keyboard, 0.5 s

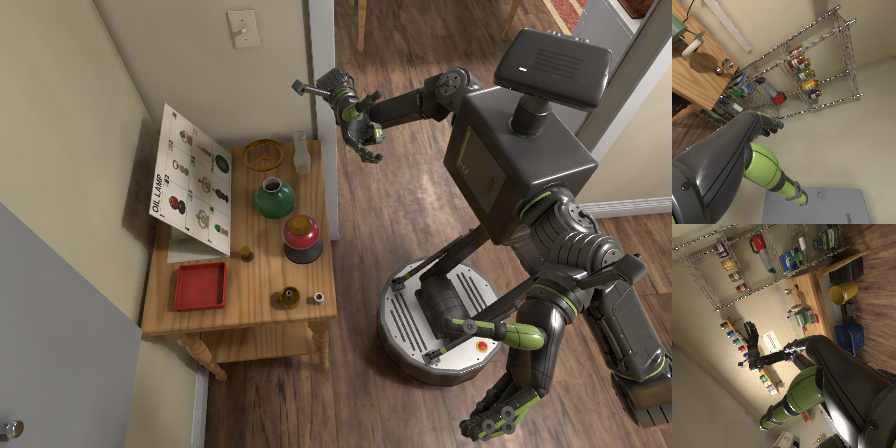R 67 622 635, 52 -63 -57, -5 65 -76, 96, tips 15 -12 123, 23 106 124, 6 106 125, -10 40 66, -21 39 60. L 138 517 129, -98 -3 -20, -17 -38 91, 96, tips 15 12 123, 21 -106 124, 4 -106 125, -13 -107 122, -28 -104 102. Base. Camera 1195, -1 84 55, 100 2 0

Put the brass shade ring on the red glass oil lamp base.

R> a76 r14 i4 q11 l61
